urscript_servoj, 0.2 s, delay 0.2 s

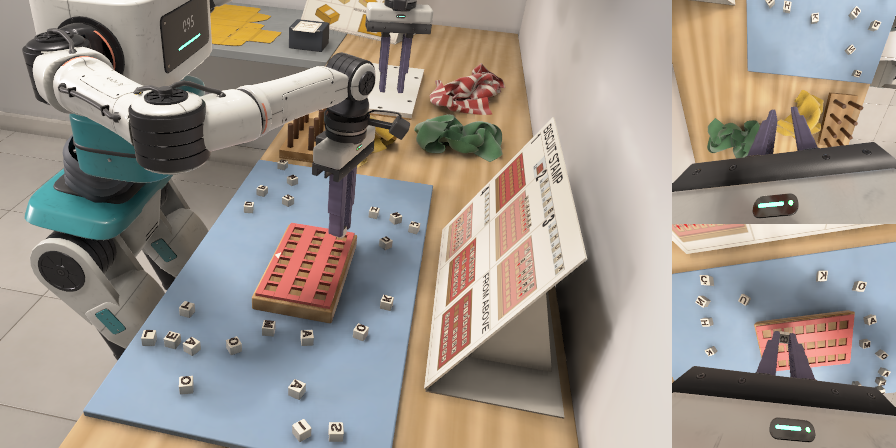R joints 94 39 -92 99 -88 90 76, 471 -176 95, 0 -1 -100, -28 -96 1, 17. L joints 114 40 -103 88 -72 94 -31, 502 226 201, 0 0 -100, -97 -23 0, 27. Torso joints 294. Base. Camera 601 -1035 664, -13 83 -55, 98 19 5
servoj([1.6336, 0.6889, -1.6035, 1.7294, -1.5280, 1.5753, 1.3248]) # right
rq_move(221) # right
servoj([1.9853, 0.7058, -1.7920, 1.5290, -1.2604, 1.6362, -0.5434]) # left
rq_move(201) # left
set_torso([0.294])
set_base([0.000, 0.000, 0.0000])

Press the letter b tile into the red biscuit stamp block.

servoj([1.6604, 0.7030, -1.6296, 1.8875, -1.5087, 1.5518, 2.1047]) # right
rq_move(255) # right
set_base([0.000, 0.000, -0.0003])
